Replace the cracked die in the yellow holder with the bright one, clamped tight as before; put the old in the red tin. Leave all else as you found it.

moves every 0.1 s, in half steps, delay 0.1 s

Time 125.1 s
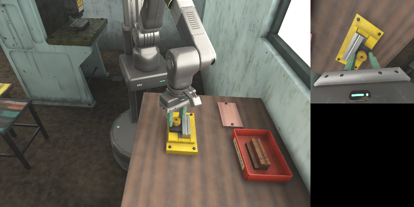C540 R518632375501600500421501438040e509515447

R500498500499408498500
R499500503500402500500
R499500503498400501500
R501498502497400499500
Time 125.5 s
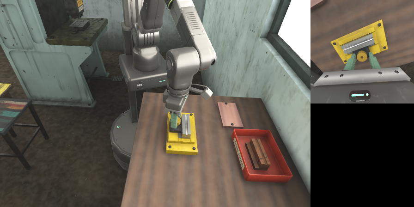C540 R518632375501600501473501404040e509515447

R501498502499400498500
R498498501500400500500
R498498501498400501500
R499498503498400501500
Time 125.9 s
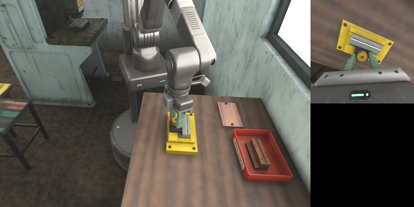C540 R518632375501600500555500416040e509515447

R501500502500402500500
R501500502500416500500
R498498501500436500500
R499498503500464500500
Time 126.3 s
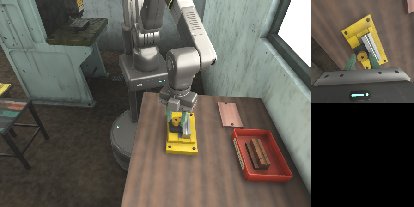C540 R518632375501600501593500464040e509515447

hold
hold
R500498500499500498460
hold
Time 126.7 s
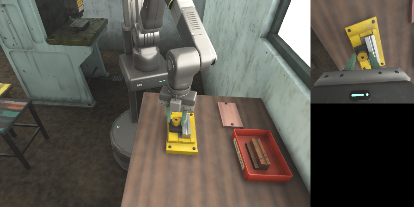C540 R518632375501600501595500469040e509515447

R499498503
hold
hold
hold
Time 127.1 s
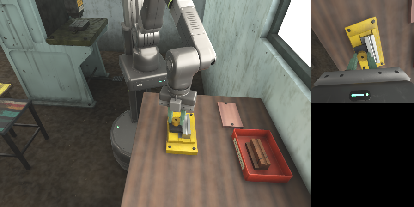C540 R518632375501600500595499470029e509515447

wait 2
R499498503501524502500
R499498503501552502500
R499498503500576500500
R498498501500590500500
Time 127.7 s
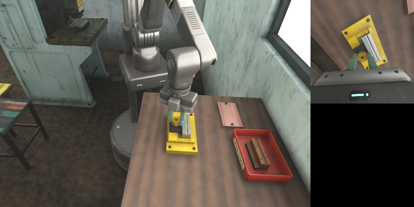C540 R518632375501600500581500442031e509515447

R498500501502588499500
R498500501502576499500
R499500503500562500500
R501498502500550500500
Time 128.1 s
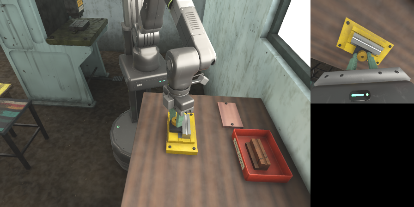C540 R518632375501600501542500409029e509515446

R501498502500538500500
R498498501500528500500
R498498501500516500500
R501498502500508500500
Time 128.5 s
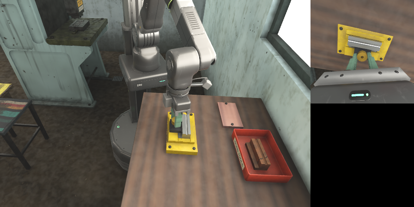C540 R518632375501600501519500402031e509515447

hold
hold
R501498502500504500520
hold
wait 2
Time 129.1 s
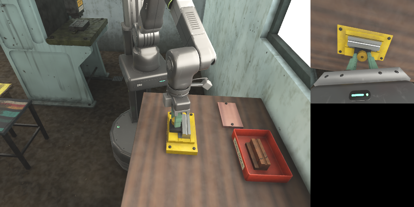C540 R518632375501600501518500402033e509515447

hold
hold
R498492501
R498476501
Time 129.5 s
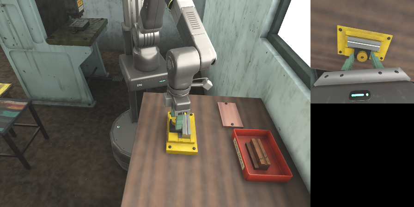C540 R518631375501600501517500401051e509515447

R499452503
R499432503
R499424503
R498432501
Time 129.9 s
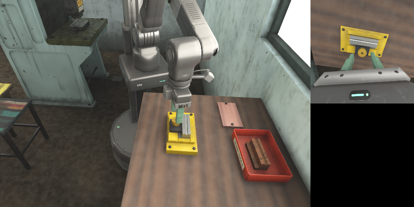C540 R518620375501600500517500401051e506510453

R498448501
R498466501
R499480503
R501488502
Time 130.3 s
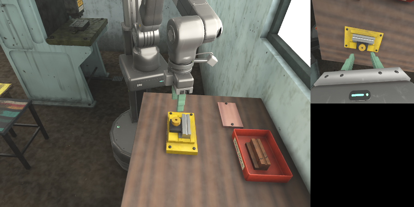C540 R517611375501600500517500401051e505509456

hold
hold
hold
hold
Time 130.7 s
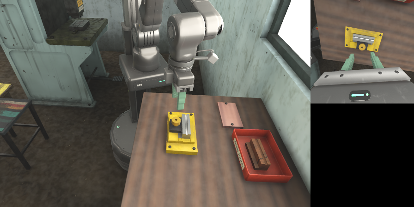C540 R518609375501600501517500401051e505508456

hold
hold
hold
hold
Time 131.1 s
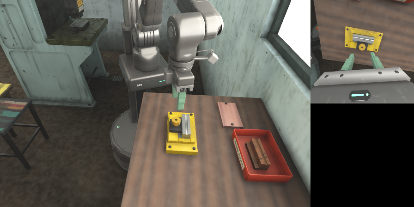C540 R518609375501600501517500401051e505508456

hold
hold
hold
hold
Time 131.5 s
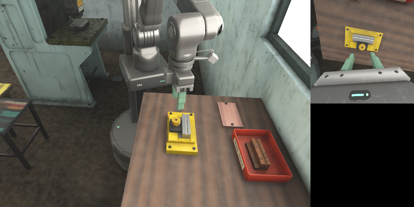C540 R518609375501600501517500401051e505508456

done
